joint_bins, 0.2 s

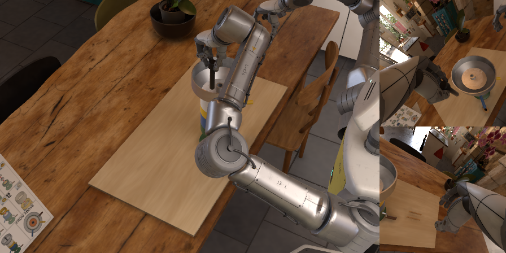R joints 126 119 -93 113 -95 91 -136, 426 -511 395, 2 -3 -100, 87 -50 3, 46, tips 13 19 134, 26 81 135, 6 82 135, -11 43 71. L joints 114 28 -55 93 88 -86 56, 541 -171 497, -1 0 -100, -77 64 1, 20, tips 15 -30 134, 26 -66 136, 7 -66 135, -11 -47 60. Torso joints 643. Base. Camera 314 924 1396, 18 -67 -72, -97 -25 -1

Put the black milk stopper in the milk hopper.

128 129 128 127 128 128 126 113 128 128 128 128 128 128 128 128 128 128 128 128 137 106 124 103 124 133 122 11 128 128 128 128 128 128 128 128 128 128 128 128 128 128 128 128
